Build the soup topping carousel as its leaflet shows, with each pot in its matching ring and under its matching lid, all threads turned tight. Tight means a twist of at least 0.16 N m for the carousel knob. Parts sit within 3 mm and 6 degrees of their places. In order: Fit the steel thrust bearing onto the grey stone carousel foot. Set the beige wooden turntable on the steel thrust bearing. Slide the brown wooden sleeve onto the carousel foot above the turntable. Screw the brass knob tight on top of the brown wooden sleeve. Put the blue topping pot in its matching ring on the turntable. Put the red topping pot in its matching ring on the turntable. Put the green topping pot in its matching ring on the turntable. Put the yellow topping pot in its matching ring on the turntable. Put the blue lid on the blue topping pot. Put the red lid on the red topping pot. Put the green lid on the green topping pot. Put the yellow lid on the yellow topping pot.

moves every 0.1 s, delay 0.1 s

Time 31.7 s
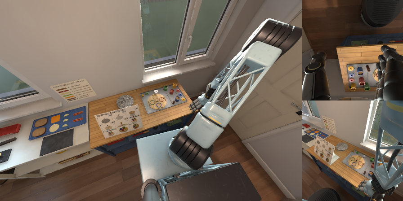C556 R621727389500600500403500475152t500408676i530590678m500590678r470590678e607549353

hold
Ri500503499r500503499
Ri500513494r500513494
Ri500520490r500520490
Ri500528483r500528483
Ri500522485r500522485
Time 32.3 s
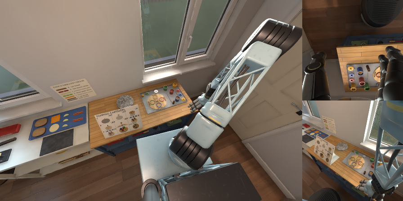C556 R621727389500600500403500475152t500408676i530606671m500590678r470606671e607549353

Ri500512491r500512491
Ri500506495r500506495
Ri500503497r500503497
hold
Ri500502498r500502498 B505500500
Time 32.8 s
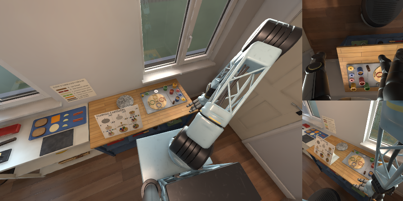C556 R621727389500600500403500475152t500407676i530623659m500590678r470623659e607549353

Ri500504496r500504496 B518500500
B534500500
B544500500
B544500500
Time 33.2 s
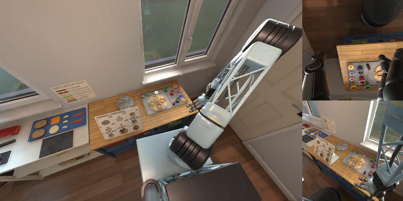C555 R621727390500600501403500475152t500407676i530622660m500590678r470622660e607549354

B533500500
B517500500
hold
hold
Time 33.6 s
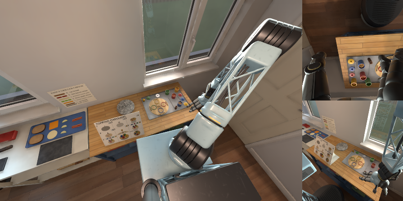C556 R621727389500600500403500475152t500407676i530622660m500590678r470622660e607549352

hold
hold
hold
hold
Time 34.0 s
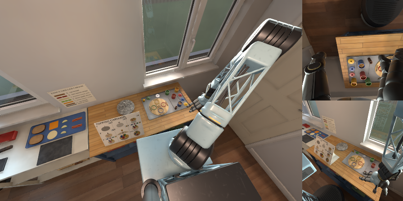C556 R621727389500600500403500475152t500407676i530622660m500590678r470622660e607549352

R492502506t500502500i500503497m500499500r500503497
R483505513500501500500t500505500m500495500
R472509522500502500500t500508500m500492500
R466511527500504500500t500510500m500490500
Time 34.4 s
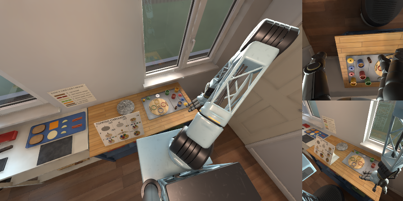C556 R617729393500600500403500476152t500411676i530621660m500586679r470621660e603550357

R461512530500504500500t500510499m500490499
R459513532500504500500t500509499m500490499
R458513533500505500500t500507500m500490500
R457513533500505500500t500506500m500490500
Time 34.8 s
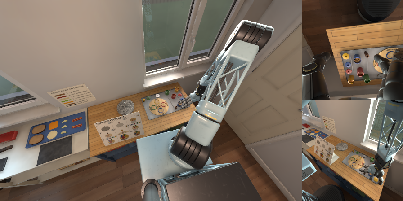C556 R601734405499600500402499482127t500423676i530621660m500573678r470621660e591556369

R458513533500505499500t500506500m500489500
R458513533500505500500t500507500m500488500
R457513533501505500500t500508500m500488500
R458513533501506500500t500508500m500489500
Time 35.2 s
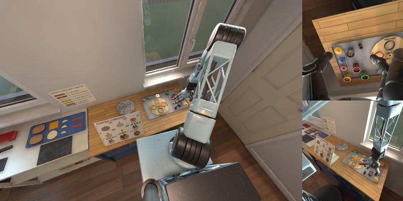C556 R586738416500600499401500489110t500429676i530621660m500562678r470621660e580560377

R457513533500506500500t500509500m500495500e461517521
R458513534500506500500t500509500m500496500
R458513533501505500500t500509499
R458513532501505500500t500509499
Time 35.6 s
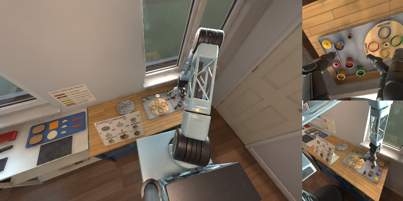C556 R569744430500600499400500497091t500438676i530621660m500553678r470621660e565567385

R458513533501505500500t500502500i500503497m500491500r500503497
R457513534500506500500t500498500i500504497m500499500r500504496
R458513533500505500500t500500501m500501500r500504496
R458513532501505500500t500504500
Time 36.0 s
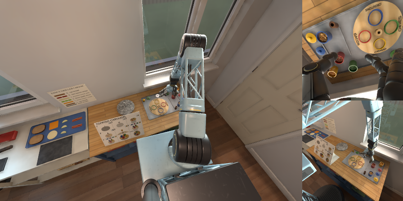C556 R552749443500600500400500505081t500443676i530621660m500547678r470620661e551576391

R459513533501505500500
R458513533501505500500
R459513532500504500500e466528507
R462512529501503500500
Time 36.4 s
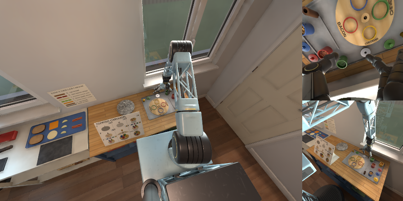C556 R535755456500600500401500513081t500446676i530624657m500550678r470620661e538587396

R470509524501502500500
R478507517501502500500
R489504509
hold
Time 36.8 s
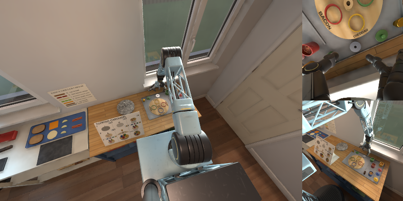C556 R521759466500600500401500517080t500447676i530625657m500550678r470620661e527597397

hold
hold
R500500500
R498504498500501500500t500504500m500496500
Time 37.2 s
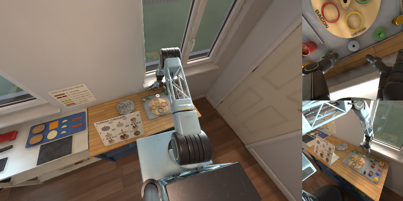C556 R521759467500600500401500517080t500447676i530625657m500550678r470620661e527597397

R494512493500502500500t500507500m500495500
R493520492500503500500t500510500m500495500
R495524494500503500500t500505500m500495500
R499519498500503500500t500505500m500495500
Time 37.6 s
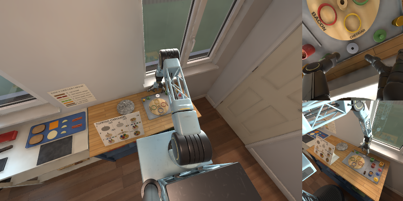C556 R519763465500600500402500519071t500452676i530625657m500546678r470620661e526600398

R500510499t500501500m500499500
Rt500506499i500497502m500492499r500503497
Rt500501500i500500499m500499500r500505496
Rt500504499i500500501m500494499r500504496
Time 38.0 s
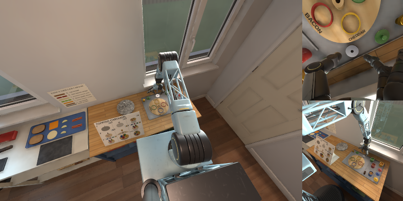C556 R518768464500600500402500522060t500457676i530623658m500540678r470620661e525604399

R501501500t500500501i500502498m500501500r500505496
R501508500501500500500r500505496
R501515500
R500520499i500501500r500503497
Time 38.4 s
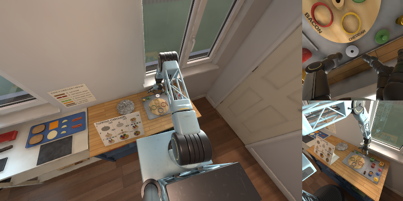C556 R518769464500600500402500522058t500458676i530624657m500539677r470622659e525604399

R500520500
R500520500t500500499
R500520500
R500519500
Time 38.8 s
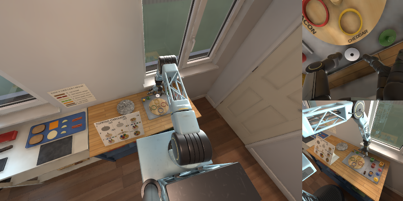C556 R518777464500600500402500522059t500457676i530625656m500540678r470625657e525612400

R500516500
R500510499
hold
R502500500
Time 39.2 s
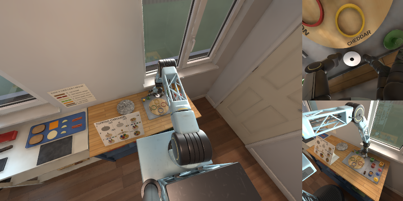C556 R518784464500600500402500522059t500458675i530625657m500540678r470625657e525618400

R505499501
R509499501
R512500501
R514500500
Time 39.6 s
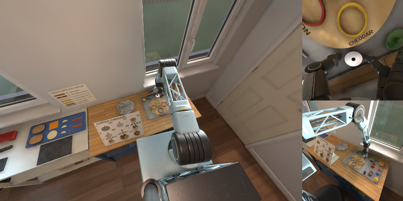C556 R520784464500600501402500522059t500458675i530625657m500540678r470625656e527618400

R514500500
R514500501
R513500501
R509500501m500498500
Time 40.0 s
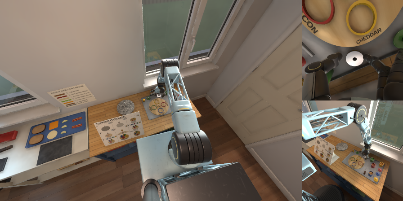C556 R526784465500600501402500522061t500457675i530625657m500542678r470625656e532618401

Rm500497501
hold
hold
hold
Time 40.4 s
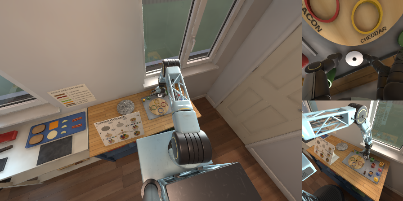C556 R528784465500600501402500522060t500457675i530625657m500541679r470625656e532618401

R500490500
R500479500500499500500m500497499
R500467502500495500500m500498499
R500464502499492500500m500500499
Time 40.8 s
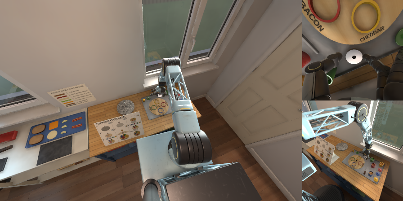C556 R528779465500600501402500521058t500457675i530625657m500539678r470625657e533611400

R499467506499492500500m500502500
R499475508499494500500e497483497
R499487506e496492498
R499495503e497499500
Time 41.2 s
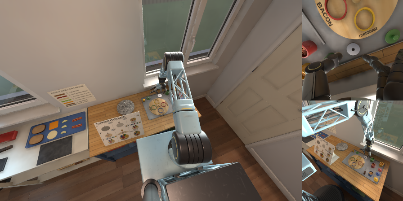C556 R527767467500600500401500510059t500457675i530625657m500540678r470625656e532603399

Re500501500
hold
hold
R499508500
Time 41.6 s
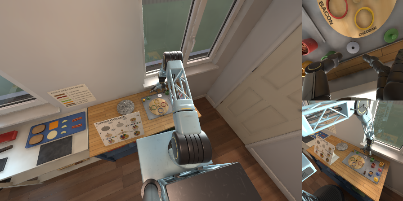C556 R527766468500600500401500510059t500457675i530625657m500540678r470625656e532603399

R499517500
R499526499500500499500
R498529499
R498529499
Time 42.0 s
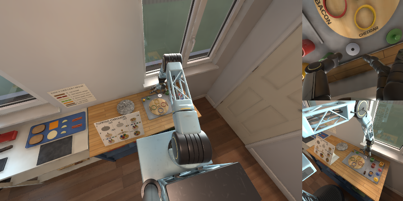C556 R527772467500600500401500511059t500457675i530625657m500540678r470625656e532609400

R499527500
R500521500
R500515500
hold
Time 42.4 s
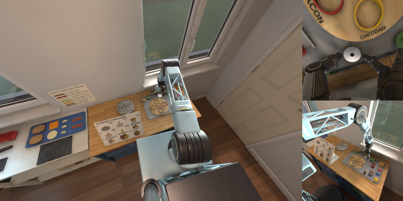C556 R527783467501600500401501511059t500457675i530625657m500540678r470625656e531619401

R500502499
hold
hold
Rt500503500m500497500
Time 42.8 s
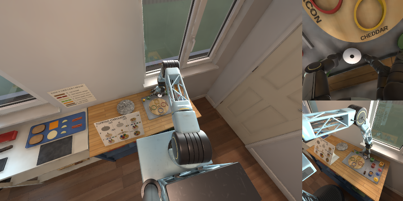C556 R527784468500600500401500511059t500458675i530625657m500540678r470625656e532620401

Rt500505500m500495500
hold
Rt500499500
Rm500495500
Rt500498500
Rm500495500
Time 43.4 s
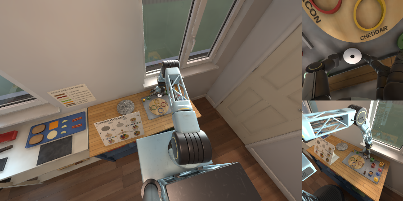C556 R526784468500600500401500511054t500459676i530625657m500536678r470625656e532620401

Rm500495500
Rm500495500
Rm500495500
Rm500495500
Rm500494500
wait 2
Rm500497499
Rt500505500i500498501m500491498r500497503
R502501500t500509499i500494505m500484496r500493506
Rt500512498i500493506m500480495r500493506
Ri500492506r500492506
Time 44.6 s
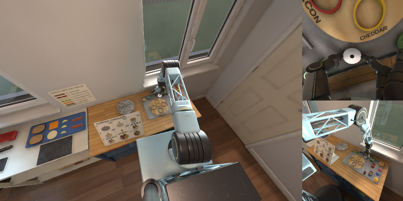C556 R527784468500600500401500511050t500461676i530621660m500534678r470621660e532620401

Rt500512498i500492506m500481495r500492506
Ri500492506m500481495r500492506
Ri500492505r500492505
Ri500492505r500492505
